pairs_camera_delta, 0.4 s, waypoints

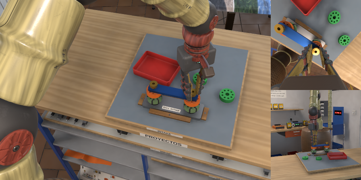R 174 1 928, 9 62 78, 95 -28 11, 23. Camera 868, -9 -62 -78

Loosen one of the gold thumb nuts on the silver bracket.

position x=-1 y=+0 z=+0 rotation rx=-5.4 ry=-36.0 rz=-45.0 grip=-9
